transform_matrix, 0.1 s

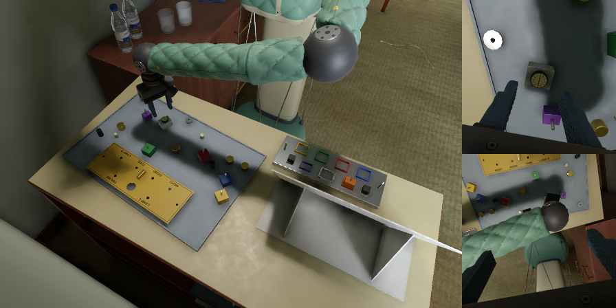R 736 -83 1364, 0 0 -100, 0 -100 0, 110. L 699 -118 911, 0 0 -100, 93 -37 0, 51. Camera 1184 457 1660, -49 -30 -82, -53 85 1
right matrix: 1.000 0.000 -0.002 0.736 0.000 -1.000 0.000 -0.083 -0.002 0.000 -1.000 1.364; gripper: 0.110
left matrix: 0.373 0.928 -0.001 0.699 0.928 -0.373 0.002 -0.118 0.001 -0.001 -1.000 0.911; gripper: 0.051

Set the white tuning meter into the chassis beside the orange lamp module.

right matrix: 1.000 0.000 -0.002 0.736 0.000 -1.000 -0.001 -0.083 -0.002 0.001 -1.000 1.364
left matrix: 0.374 0.928 0.002 0.699 0.928 -0.374 -0.001 -0.120 0.000 0.002 -1.000 0.906
